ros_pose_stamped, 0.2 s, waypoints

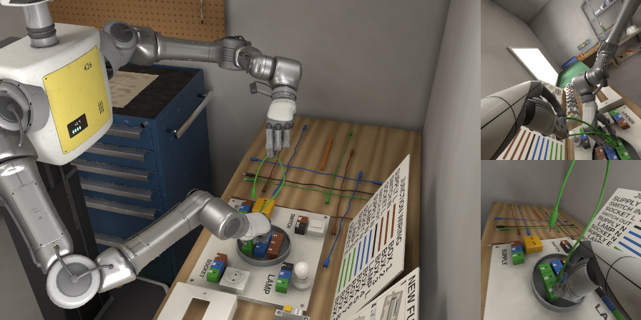R 573 16 54, -23 27 -94, 69 73 4, 2, tips 16 37 135, 17 61 136, 7 48 74, -11 45 65. L 616 87 287, 7 -33 -94, -20 92 -34, 0, tips 19 -46 123, 22 -59 124, 7 -49 68, -11 -47 60. Base. Camera 912 -895 966, -30 77 -56, 94 35 -3
right_pose: {position: {x: 0.5734, y: 0.0159, z: 0.0544}, orientation: {x: -0.361, y: -0.915, z: -0.083, w: 0.160}}
right_gripper: {position: 0.0015}
right_thumb: {thumb_x: 0.0162, thumb_y: 0.0369, thumb_z: 0.1348}
right_index: {index_x: 0.0172, index_y: 0.0614, index_z: 0.1358}
right_middle: {middle_x: 0.0071, middle_y: 0.0478, middle_z: 0.0739}
right_ring: {ring_x: -0.0110, ring_y: 0.0450, ring_z: 0.0652}
left_pose: {position: {x: 0.6160, y: 0.0871, z: 0.2866}, orientation: {x: -0.104, y: 0.979, z: -0.172, w: 0.018}}
left_gripper: {position: 0.0000}
left_thumb: {thumb_x: 0.0189, thumb_y: -0.0461, thumb_z: 0.1229}
left_index: {index_x: 0.0215, index_y: -0.0587, index_z: 0.1240}
left_middle: {middle_x: 0.0067, middle_y: -0.0486, middle_z: 0.0678}
left_ring: {ring_x: -0.0112, ring_y: -0.0468, ring_z: 0.0603}
base: {forward: 0.0000, left: 0.0000, turn_left: 0.000}

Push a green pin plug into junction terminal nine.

right_pose: {position: {x: 0.5745, y: 0.0148, z: 0.0580}, orientation: {x: -0.361, y: -0.915, z: -0.083, w: 0.160}}
right_gripper: {position: 0.0022}
right_thumb: {thumb_x: 0.0162, thumb_y: 0.0359, thumb_z: 0.1348}
right_index: {index_x: 0.0171, index_y: 0.0619, index_z: 0.1353}
right_middle: {middle_x: 0.0071, middle_y: 0.0478, middle_z: 0.0740}
right_ring: {ring_x: -0.0110, ring_y: 0.0450, ring_z: 0.0654}
left_pose: {position: {x: 0.6161, y: 0.0871, z: 0.2865}, orientation: {x: -0.104, y: 0.979, z: -0.171, w: 0.018}}
left_thumb: {thumb_x: 0.0205, thumb_y: -0.0626, thumb_z: 0.1151}
left_index: {index_x: 0.0220, index_y: -0.0434, index_z: 0.1156}
left_middle: {middle_x: 0.0067, middle_y: -0.0481, middle_z: 0.0675}
left_ring: {ring_x: -0.0112, ring_y: -0.0469, ring_z: 0.0603}
